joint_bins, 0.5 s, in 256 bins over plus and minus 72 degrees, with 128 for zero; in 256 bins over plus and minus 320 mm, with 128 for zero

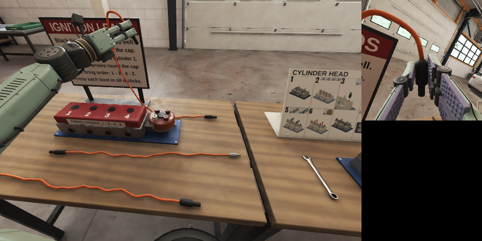R joints -94 103 75 93 -10 24 55, 799 256 409, 87 -45 18, -48 -77 42, 18. Torso joints 564. Base. Camera 240 9 502, 76 8 -65, 11 -99 0

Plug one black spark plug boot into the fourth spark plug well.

143 135 119 121 110 122 117 1 127 128 128 128
